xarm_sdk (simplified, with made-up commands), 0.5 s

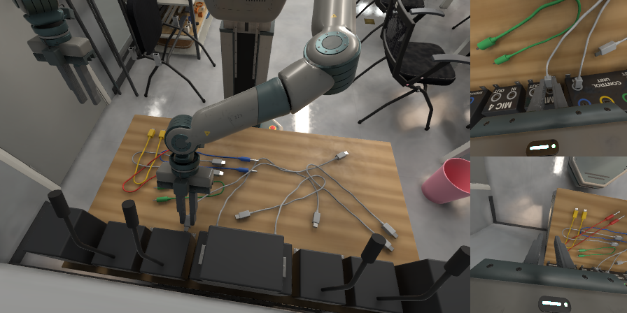R 497 -402 204, 17 0 -99, 0 100 0, 30. L 760 -73 55, 45 -1 -89, 1 100 0, 17. Base. Camera 933 81 693, -52 -7 -85, -13 99 0
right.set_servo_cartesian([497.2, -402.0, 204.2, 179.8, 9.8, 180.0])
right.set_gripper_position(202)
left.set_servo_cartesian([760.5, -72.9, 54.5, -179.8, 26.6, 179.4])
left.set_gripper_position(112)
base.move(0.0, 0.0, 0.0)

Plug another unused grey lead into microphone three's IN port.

right.set_servo_cartesian([497.3, -401.9, 204.2, 179.8, 9.8, 180.0])
left.set_servo_cartesian([766.1, -71.2, 54.8, -180.3, 26.2, 179.1])
left.set_gripper_position(0)
base.move(0.2, 0.0, 0.0)
